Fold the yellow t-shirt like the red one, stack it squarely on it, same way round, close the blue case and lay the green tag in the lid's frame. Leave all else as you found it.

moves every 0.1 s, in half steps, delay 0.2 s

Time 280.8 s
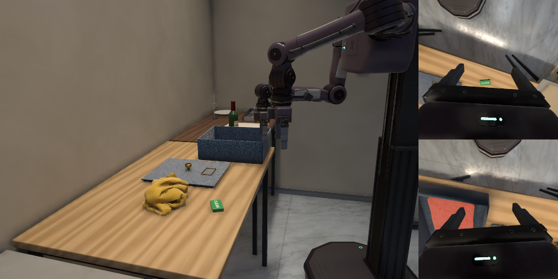C516 R560604617500600500495500400110e648557635 L557579508500600500495500400110e610481465

R502498501 L504498502
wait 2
Re494498486
hold
Re489498486
R503498504
R499484511500502500500e488496485
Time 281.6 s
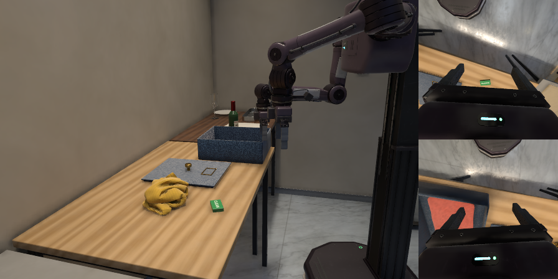C516 R560604617500600500495500400110e648557633 L557579508500600500495500400110e610482465

R495466518500506500500
R489454526500510500500
R488452532500510500500
R486456536500510500500
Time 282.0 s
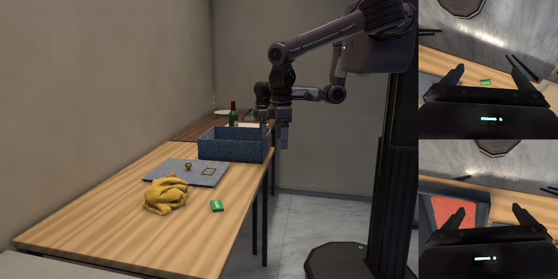C516 R559599620500600500492500400110e646557630 L557579508500600500495500400110e610481465

R491472527
R498492513500502500500 L501498503
R500498504
hold
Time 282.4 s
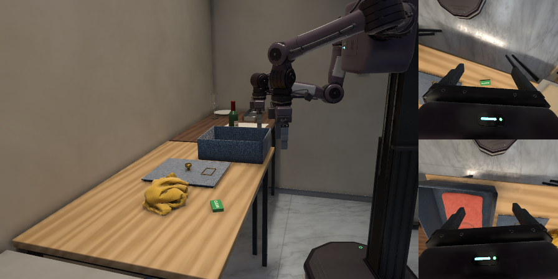C516 R556592625500600500486500401110e643556628 L557579508500600500495500400110e609482465

hold
R504500502
hold
hold
R504498504
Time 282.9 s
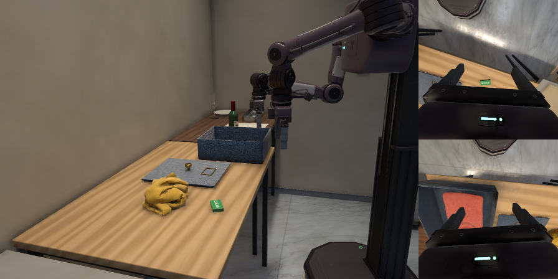C516 R556592626500600500486500401110e643556628 L557579508500600500495500400110e609482465

hold
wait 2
R504500502 B501501500
B503505498
B508511496
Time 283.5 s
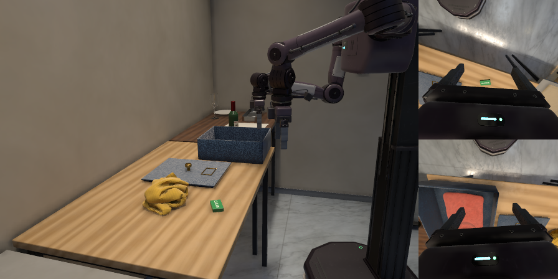C516 R556591626500600500486500401110e643556628 L557579508500600500495500400110e609482465

B513518494
B518525492
B522531489
R500498496 B526536487
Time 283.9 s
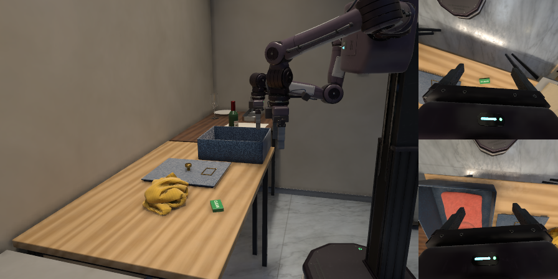C516 R553592623500600500484500401110e638556622 L552579505500600500493500400110e601482459

B529541486
B532545485
B535548483
B538552482
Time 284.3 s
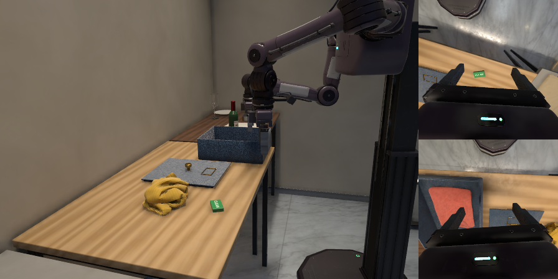C516 R541592611500600500480500402110e626556606 L535579493500600500489500401110e583482445

B540554481
B541556480
B541556480
B541556480
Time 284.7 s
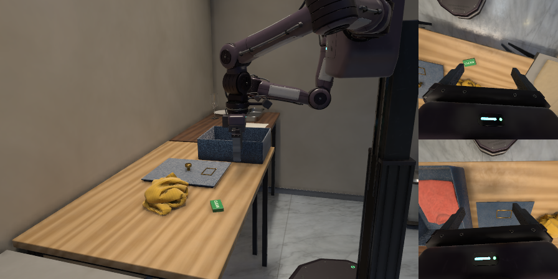C516 R525592596500600500475500403110e609556587 L512579479500600500484500401110e556482428

B540555481
B539554481
B537552482
B535549483
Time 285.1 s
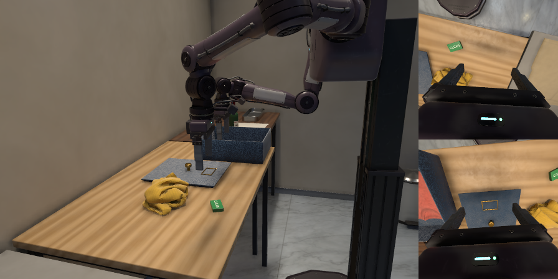C516 R506592582500600500469500405110e590556567 L487579466500600500478500403110e528481412

B533545484
B529540486
B525535488
B522530490
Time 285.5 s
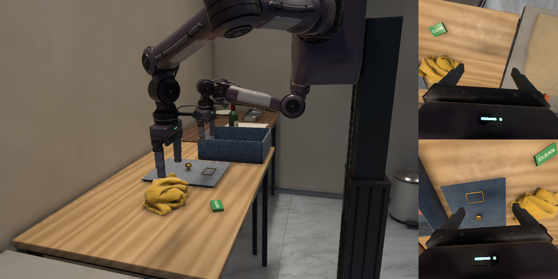C516 R490592570500600500464500407110e574556552 L464579455501600500473500404110e504481401

B518524491
B513518494
B508511496
B503505498
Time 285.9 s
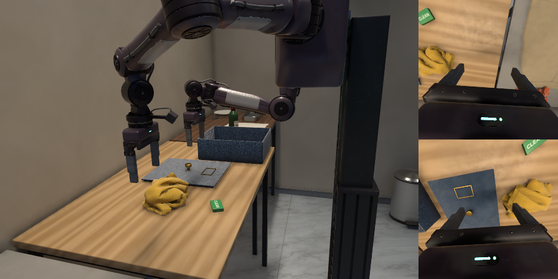C516 R480592564500600500461500408110e565556544 L451579450501600500470500405110e490481395

hold
hold
hold
hold
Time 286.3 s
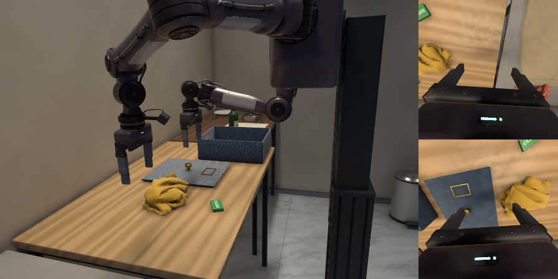C516 R479591563500600500461500408110e564556543 L449579449500600500469500405110e489481394

hold
hold
hold
hold
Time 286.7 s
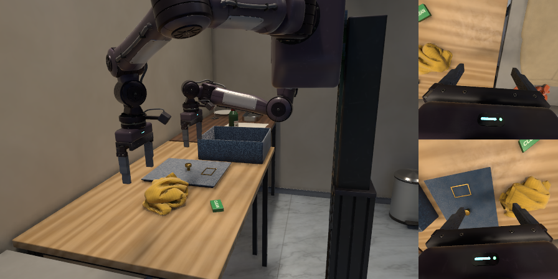C516 R479592563500600500461500408110e563556543 L449579449501600500469500405110e489482394

hold
hold
R498498499
R489494499502496505500
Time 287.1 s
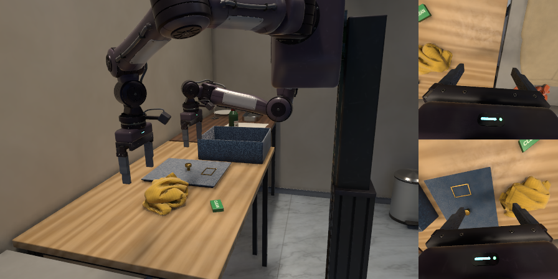C516 R479591563500600500461500408110e564556543 L449579449500600500469500405110e489481394

R477490497505492512500
R463484493508490515500
R452478485510486521500
R442474477510480525500
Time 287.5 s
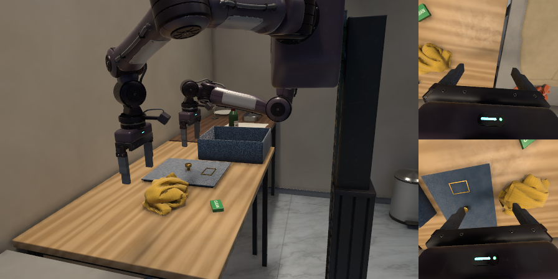C516 R475590562495600503464501407110e563556546 L449579449500600500469500405110e489482394

R435470469511476528500
R432468457511472530500
R434470444511468532500
R443474431509462531500e478488552
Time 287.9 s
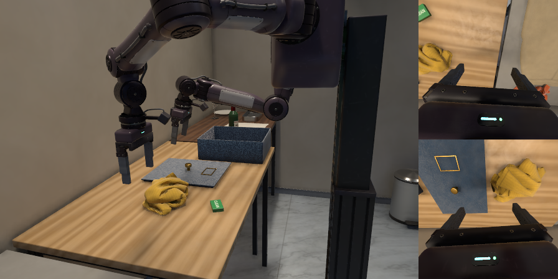C516 R461584556475596509479504402110e560555553 L449579449500600500469500405110e489482394

R455482417507456530500e476484555
R467492405503452526500e476482555
R482504394501448521500e474476552
R498514385496444516500e467472548
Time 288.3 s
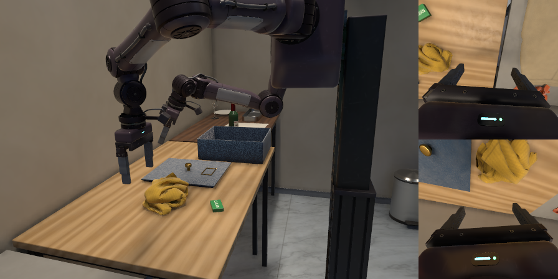C516 R449580539452588504508509401110e556552565 L449579449500600500469500405110e489482394

R511522380495442511500e460468543
R524526382495442506500e453464535
R537520387496442503500e446458527
R552510389499440502500e441454519
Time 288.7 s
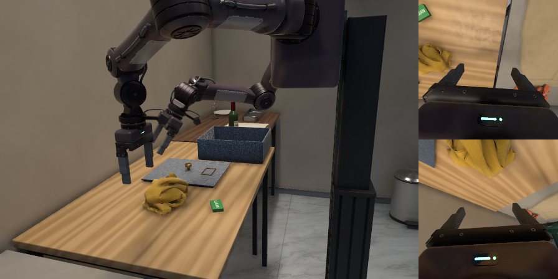C516 R448584514446582481547510412110e548545575 L449579449500600500469500405110e489481394

R563496389504440502500e436448510
R576490395508442502500e432444501
R586494414511444501500e434440498
R592510443517448497500e439438496
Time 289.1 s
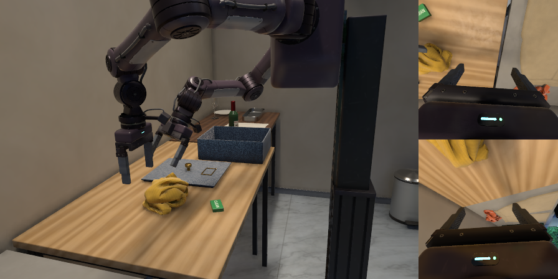C516 R460585490458582461580513441110e534534578 L449579449500600500469500405110e489481394

R592522473521452495500e445436494
R589532500524456492500e452436493
R580538527525462490500e456436494
R571540545528468489500e462438492
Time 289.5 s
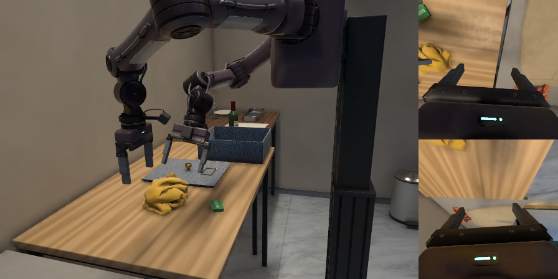C516 R479589479475588460596516477110e523521577 L449579449500600500469500405110e489481394

R563538561530474489500e468442493
R552534571530480490500e473446491
R543530575528482489500e479452494
R534522575525486490500e483458494
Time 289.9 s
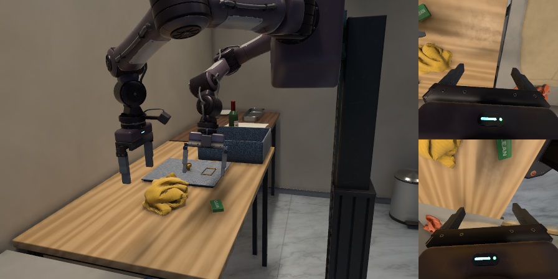C516 R493598490490597476599511502110e516508576 L449579449500600500469500405110e489482394

R526516569522490491500e487462495
R519510559519494494500e489468495
R516506548515496496500e492476494
R511504535511496496500e494482495
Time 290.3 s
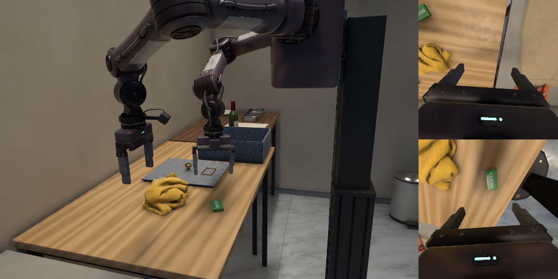C516 R500603506498600493599503513110e513500576 L449579449500600500469500405110e489481394

R506502519505498498500
hold
hold
hold
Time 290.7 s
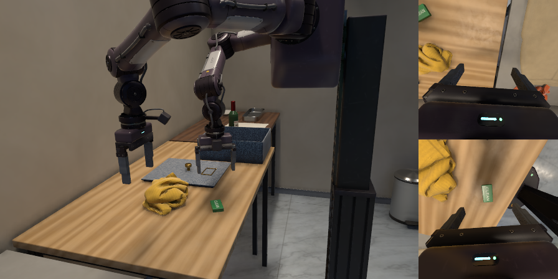C516 R501604512500600500599500515110e512497575 L449579449500600500469500405110e489481394

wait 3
R502498501
hold
hold
R502502501500500500460
R502518501
R504536500
R503550499
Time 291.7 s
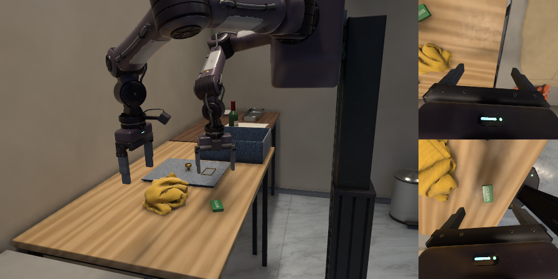C516 R501604512500600500599500515110e513498575 L449579449500600500469500405110e489481394

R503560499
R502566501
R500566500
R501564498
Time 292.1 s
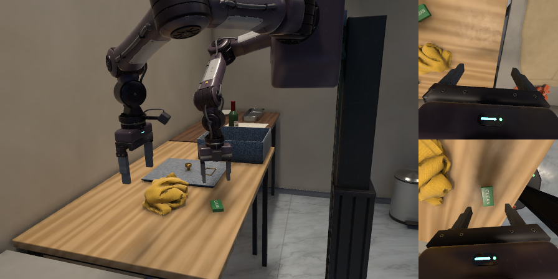C516 R501616511500600500599500515070e514506571 L449579449500600500469500405110e489481394

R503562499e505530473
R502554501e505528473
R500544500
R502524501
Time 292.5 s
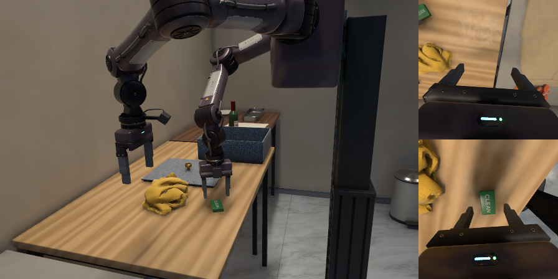C516 R501631511500600500599500515070e515514566 L449579449500600500469500405110e489481394

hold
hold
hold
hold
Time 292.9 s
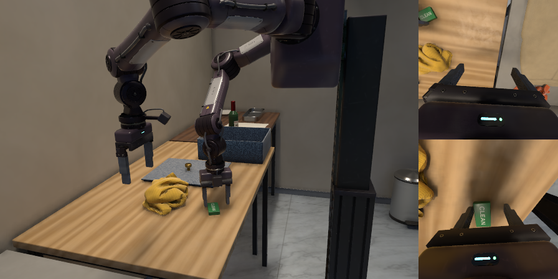C516 R500635511500600500599500515070e516516565 L449579449500600500469500405110e489481394

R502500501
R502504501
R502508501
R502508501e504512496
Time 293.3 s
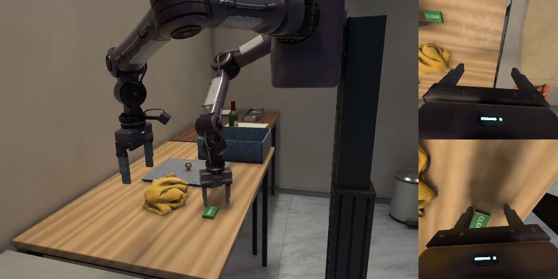C516 R500636511500600500599500515070e516516565 L449579449500600500469500405110e489481394

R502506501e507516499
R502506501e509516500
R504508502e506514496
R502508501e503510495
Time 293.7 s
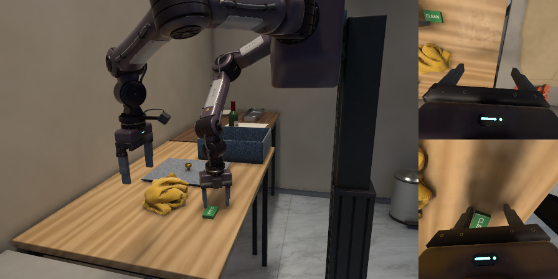C516 R500637511500600500599500515070e517519565 L449579449500600500469500405110e489481394

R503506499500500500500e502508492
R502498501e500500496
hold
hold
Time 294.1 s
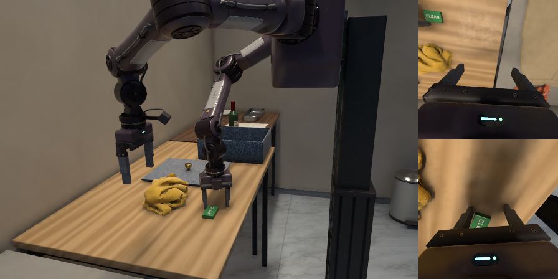C516 R500638511500600500599500515070e518520565 L449579449500600500469500405110e489481394

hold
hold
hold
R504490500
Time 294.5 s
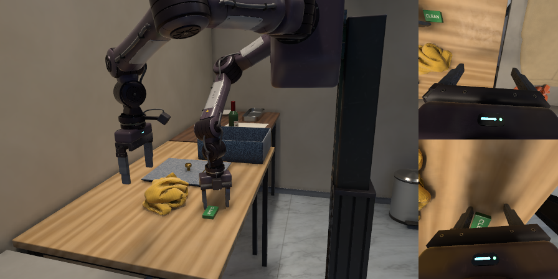C516 R500638511500600500599500515070e518520565 L449579449501600500469500405110e489481394

R503482499
R502478501
R501478503
R502482501500502500500
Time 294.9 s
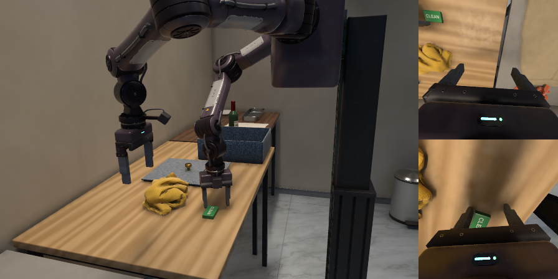C516 R500636511500600500599500514070e517518566 L449579449500600500469500405110e489481394

R501488498500508500500
R498492490500518500500
R496494482500524500500
R491496473500528500500
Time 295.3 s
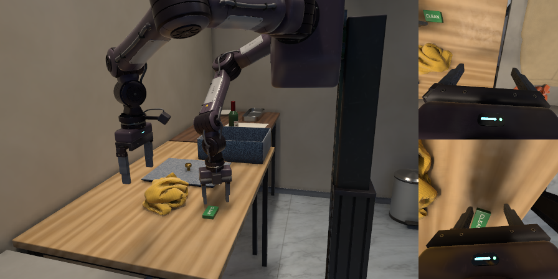C516 R500633511500600500599500510070e517518567 L449579449500600500469500405110e489481394

R485498468500530500500
R487498464500530500500
R489498470502530501500
R493498478500524500500
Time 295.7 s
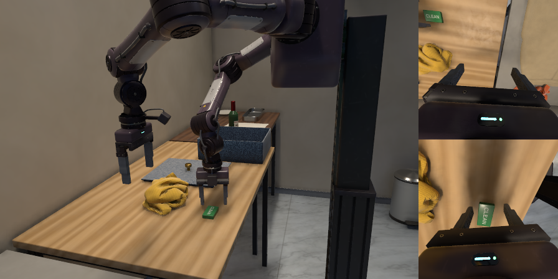C516 R497632504501600500599499488070e518521561 L449579449500600500469500405110e489481394

R495500488499520502500
R500506496499512502500
R501510498
R502514501500502500500
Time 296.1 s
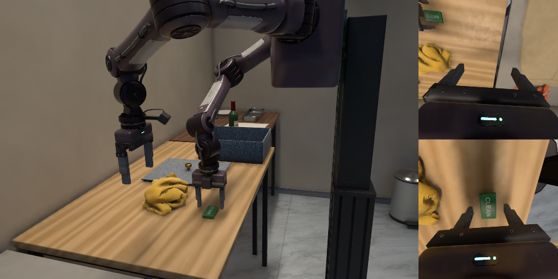C516 R495633500500600500596500471070e519523558 L449579449500600500469500405110e489481394

R503518499
R503518499
R502516501
hold
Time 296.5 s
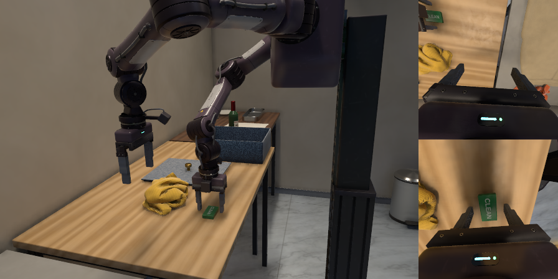C516 R495636499500600500595500469070e520525556 L449579449500600500469500405110e489481394

hold
hold
hold
R502500501500500500460
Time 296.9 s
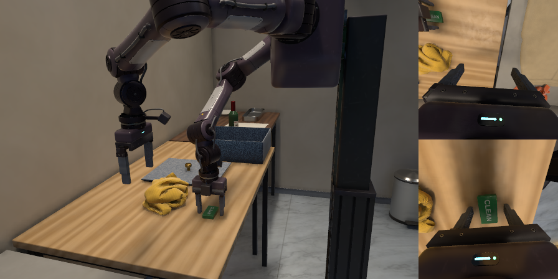C516 R495638499500600500595500470070e520526556 L449579449500600500469500405110e489481394

hold
hold
hold
hold
R504498502
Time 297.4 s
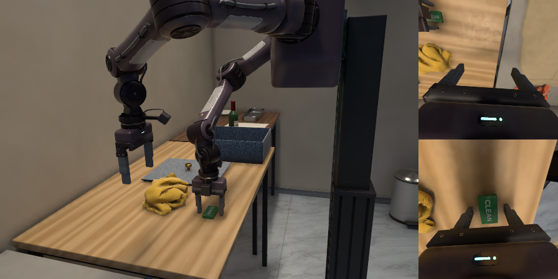C516 R495638499500600500595500470068e520526555 L449579449500600500469500405110e489481394

hold
hold
hold
hold
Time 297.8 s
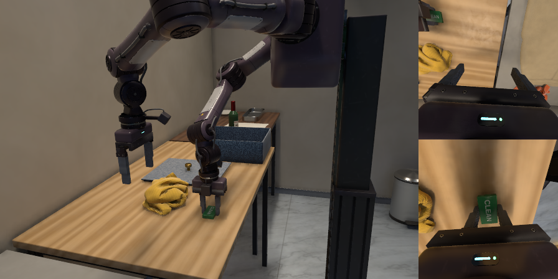C516 R495638499500600500595500470039e520526555 L449579449500600500469500405110e489481394

R508484511e491486513
R514470521499496502500
R517462529499494502500
R519460530500494500500
R518464531500494500500
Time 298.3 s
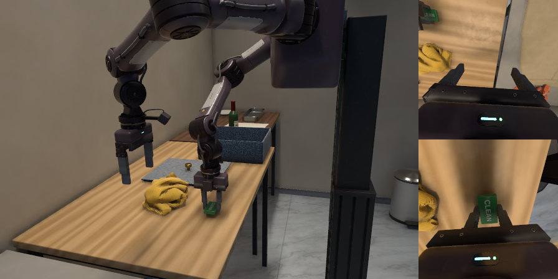C516 R497633503499600500596500472039e518522562 L449579449500600500469500405110e489482394

R520468532500492500500
R519478537500490500500
R520488539500486500500
R521494542500478500500
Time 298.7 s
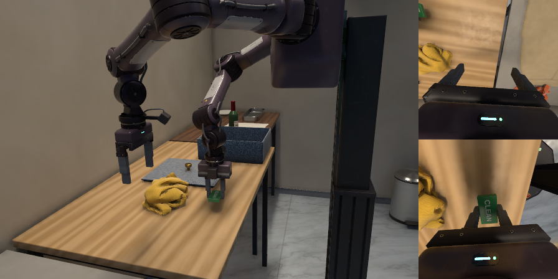C516 R501626510499600500597501478039e519518572 L449579449500600500469500405110e489482394

R522496545500474500500
R523498548501472498500
R524498550500472500500e506476532
R526498551500470500500e507472535
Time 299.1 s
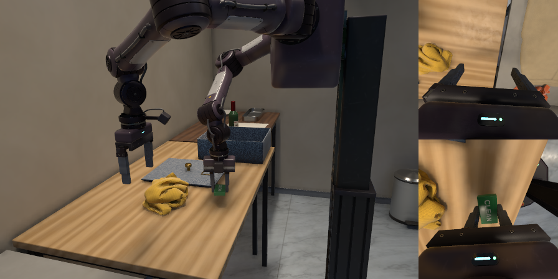C516 R505625520500600500600500496039e520514580 L449579449500600500469500405110e489482394

R525498553500468500500e509474536
R526498556500468500500
R527498558500468500500e524484546
R527498558500468500500e538496553
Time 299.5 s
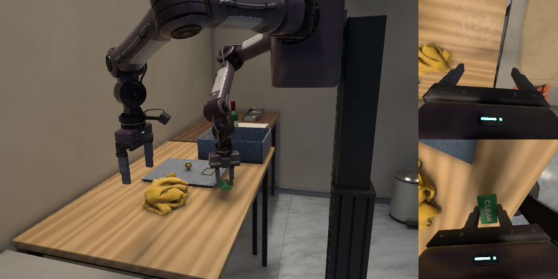C516 R510625531500600500598500520039e523508589 L449579449501600500469500405110e489482394

R528498559500468500500e548502556
R527498561500468500500e546496550
R527498563500468500500e551494550
R527498563500466500500e551492546
